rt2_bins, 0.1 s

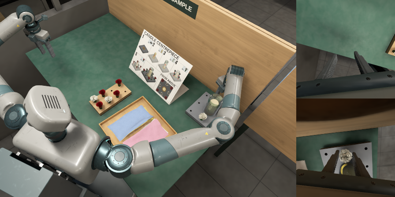R 687 -574 69, 0 0 -100, -64 -76 0, 46. L 487 471 239, 0 0 -100, 0 -100 0, 61. Base. Camera -76 -408 1078, 50 20 -84, 39 -92 1

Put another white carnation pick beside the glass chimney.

0 129 128 126 128 128 128 170 128 128 128 128 128 128 133 128 128 128
